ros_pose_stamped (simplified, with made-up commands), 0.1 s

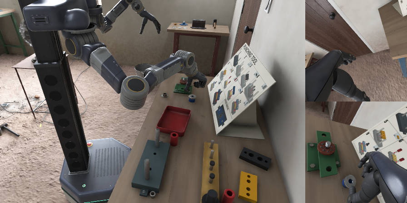R 577 -154 886, -3 8 -100, 89 45 0, 35, tips 15 13 110, 15 81 112, 6 44 73, -10 41 62, -22 40 57. L 425 336 1052, 0 0 -100, -100 0 0, 96, tips 15 12 123, 21 -106 124, 4 -106 125, -13 -107 122, -28 -104 102. Base. Camera 227 -1031 1425, 13 82 -55, 99 -15 0
right_pose: {position: {x: 0.5771, y: -0.1539, z: 0.8861}, orientation: {x: -0.523, y: -0.851, z: -0.023, w: 0.034}}
right_gripper: {position: 0.0346}
right_thumb: {thumb_x: 0.0154, thumb_y: 0.0129, thumb_z: 0.1104}
right_index: {index_x: 0.0149, index_y: 0.0813, index_z: 0.1118}
right_middle: {middle_x: 0.0061, middle_y: 0.0436, middle_z: 0.0734}
right_ring: {ring_x: -0.0098, ring_y: 0.0407, ring_z: 0.0620}
right_little: {little_x: -0.0219, little_y: 0.0395, little_z: 0.0573}
left_pose: {position: {x: 0.4253, y: 0.3364, z: 1.0525}, orientation: {x: 0.707, y: -0.707, z: 0.000, w: 0.002}}
left_gripper: {position: 0.0960}
left_thumb: {thumb_x: 0.0151, thumb_y: 0.0120, thumb_z: 0.1231}
left_index: {index_x: 0.0211, index_y: -0.1057, index_z: 0.1242}
left_middle: {middle_x: 0.0040, middle_y: -0.1062, middle_z: 0.1253}
left_ring: {ring_x: -0.0125, ring_y: -0.1069, ring_z: 0.1215}
left_little: {little_x: -0.0281, little_y: -0.1044, little_z: 0.1022}
base: {forward: 0.0000, left: 0.0000, turn_left: 0.000}

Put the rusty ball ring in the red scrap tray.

right_pose: {position: {x: 0.5727, y: -0.1222, z: 0.9110}, orientation: {x: -0.522, y: -0.850, z: -0.033, w: 0.055}}
right_thumb: {thumb_x: 0.0154, thumb_y: 0.0129, thumb_z: 0.1101}
right_index: {index_x: 0.0149, index_y: 0.0807, index_z: 0.1114}
right_middle: {middle_x: 0.0061, middle_y: 0.0436, middle_z: 0.0743}
right_ring: {ring_x: -0.0098, ring_y: 0.0406, ring_z: 0.0640}
right_little: {little_x: -0.0216, little_y: 0.0394, little_z: 0.0582}
left_pose: {position: {x: 0.4253, y: 0.3366, z: 1.0524}, orientation: {x: 0.707, y: -0.707, z: 0.000, w: 0.002}}
base: {forward: 0.0001, left: 0.0001, turn_left: 0.000}
